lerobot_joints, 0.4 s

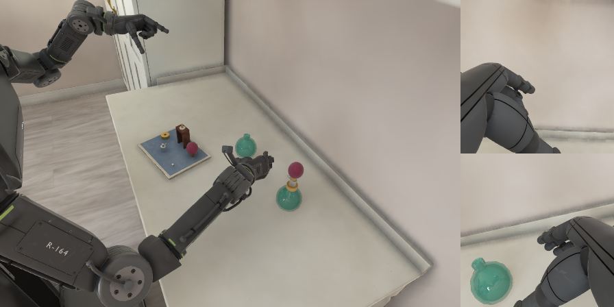R joints 33 26 -31 80 59 -33 46, 653 -105 866, 21 84 -50, 97 -23 3, 81, tips 13 -10 103, 18 89 104, 3 90 105, -11 90 102, -24 88 86. L joints 18 55 6 136 53 -59 71, 493 223 1124, 47 -68 -57, -88 -30 -37, 60, tips 13 11 103, 13 -88 104, 5 -36 63, -8 -33 56, -18 -33 50. Torso joints 688. Base. Camera 302 -633 1446, 35 66 -67, 89 -45 2
{"right_j1.pos": 32.5, "right_j2.pos": 26.3, "right_j3.pos": -30.8, "right_j4.pos": 80.5, "right_j5.pos": 58.8, "right_j6.pos": -33.0, "right_j7.pos": 46.1, "right_grip.pos": 100, "right_thumb_x.pos": 12.5, "right_thumb_y.pos": -10.4, "right_thumb_z.pos": 103.3, "right_index_x.pos": 17.7, "right_index_y.pos": 89.0, "right_index_z.pos": 104.3, "right_middle_x.pos": 3.3, "right_middle_y.pos": 89.6, "right_middle_z.pos": 105.3, "right_ring_x.pos": -10.5, "right_ring_y.pos": 89.9, "right_ring_z.pos": 102.2, "right_little_x.pos": -23.7, "right_little_y.pos": 87.9, "right_little_z.pos": 85.7, "left_j1.pos": 17.7, "left_j2.pos": 55.1, "left_j3.pos": 5.6, "left_j4.pos": 135.9, "left_j5.pos": 53.2, "left_j6.pos": -58.7, "left_j7.pos": 70.8, "left_grip.pos": 74, "left_thumb_x.pos": 12.7, "left_thumb_y.pos": 10.6, "left_thumb_z.pos": 103.2, "left_index_x.pos": 12.8, "left_index_y.pos": -87.6, "left_index_z.pos": 104.3, "left_middle_x.pos": 5.0, "left_middle_y.pos": -36.3, "left_middle_z.pos": 62.7, "left_ring_x.pos": -8.4, "left_ring_y.pos": -33.3, "left_ring_z.pos": 55.6, "left_little_x.pos": -18.1, "left_little_y.pos": -33.1, "left_little_z.pos": 50.2, "t1.pos": 688.5, "forward.pos": 0.0, "left.pos": 0.0, "turn_left.pos": 0.0}

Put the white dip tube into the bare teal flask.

{"right_j1.pos": 40.1, "right_j2.pos": 17.2, "right_j3.pos": -34.2, "right_j4.pos": 60.6, "right_j5.pos": 72.5, "right_j6.pos": -28.5, "right_j7.pos": 28.4, "right_grip.pos": 100, "right_thumb_x.pos": 12.5, "right_thumb_y.pos": -10.3, "right_thumb_z.pos": 103.3, "right_index_x.pos": 17.8, "right_index_y.pos": 89.0, "right_index_z.pos": 104.3, "right_middle_x.pos": 3.3, "right_middle_y.pos": 89.6, "right_middle_z.pos": 105.3, "right_ring_x.pos": -10.6, "right_ring_y.pos": 89.9, "right_ring_z.pos": 102.2, "right_little_x.pos": -23.7, "right_little_y.pos": 87.8, "right_little_z.pos": 85.8, "left_j1.pos": 17.6, "left_j2.pos": 55.1, "left_j3.pos": 5.7, "left_j4.pos": 135.9, "left_j5.pos": 53.3, "left_j6.pos": -58.7, "left_j7.pos": 70.8, "left_grip.pos": 74, "left_thumb_x.pos": 12.6, "left_thumb_y.pos": 10.3, "left_thumb_z.pos": 103.3, "left_index_x.pos": 13.6, "left_index_y.pos": -89.0, "left_index_z.pos": 104.3, "left_middle_x.pos": 5.1, "left_middle_y.pos": -36.1, "left_middle_z.pos": 62.5, "left_ring_x.pos": -8.4, "left_ring_y.pos": -33.3, "left_ring_z.pos": 55.4, "left_little_x.pos": -18.0, "left_little_y.pos": -33.1, "left_little_z.pos": 50.1, "t1.pos": 688.5, "forward.pos": -0.1, "left.pos": 0.1, "turn_left.pos": 0.0}
